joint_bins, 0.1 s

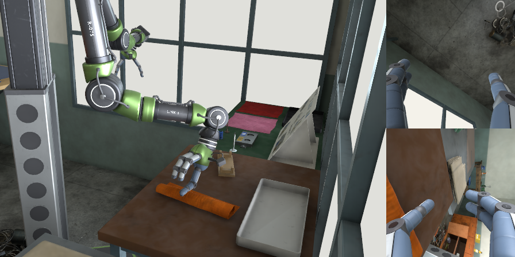R joints 6 0 83 -20 -100 129, 326 -383 88, -66 -63 -40, -29 -27 92, 53, tips 0 -37 146, 12 33 147, -12 33 147. L joints 65 32 63 -38 -110 -74, 253 741 165, 0 0 -100, -100 0 0, 126, tips 0 75 145, 12 -74 147, -12 -74 147. Torso joints 813. Base. Camera 125 -1246 593, 24 90 -35, 97 -24 5

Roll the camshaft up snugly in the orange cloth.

128 129 123 128 132 129 101 128 128 128 128 128 128 128 128 128 128 128 128 128 128 128 255 128 128 128 128 128 128 128 128 128 128 128 128 128
